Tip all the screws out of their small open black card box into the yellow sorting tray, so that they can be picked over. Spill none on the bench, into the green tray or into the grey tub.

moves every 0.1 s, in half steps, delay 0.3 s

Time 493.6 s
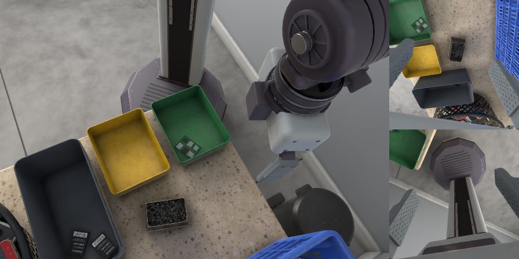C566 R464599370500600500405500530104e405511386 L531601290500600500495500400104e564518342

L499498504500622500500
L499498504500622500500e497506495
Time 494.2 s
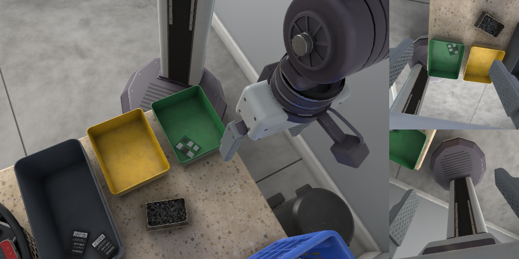C566 R464599370500600500405500530104e405511386 L531601290500600500404500471104e563517343

L492506501497574504500e505512493
L480520497494546511500e527532484
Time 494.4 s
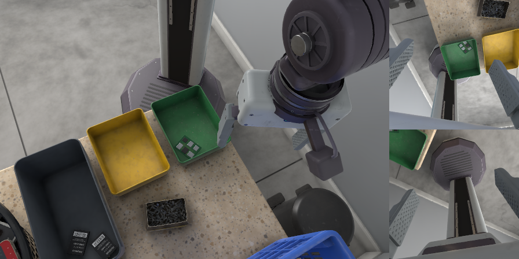C566 R464599370500600500405500530104e405511386 L530601290499600501401499511104e563517342

L471542493493526521500e547552475
L463556490492522527500e557568473
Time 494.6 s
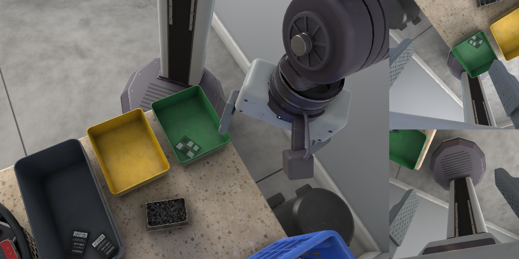C566 R464599370500600500405500530104e405511386 L531601290500600500409500542104e563517343

L457564489489524531500e562584470
L455568489487524530500e559594471
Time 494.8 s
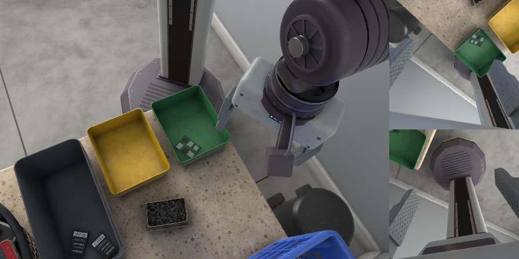C566 R464599370500600500405500530104e405511386 L528603289495600499416497554104e566520342

L457570489485524530500e556592479
L459572489485524530500
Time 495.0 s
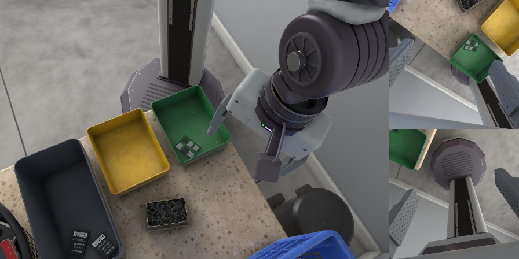C566 R464599370500600500405500530104e405511386 L525609288486599496421491560104e571525340

L459574491483524530500
L459576491481524529500
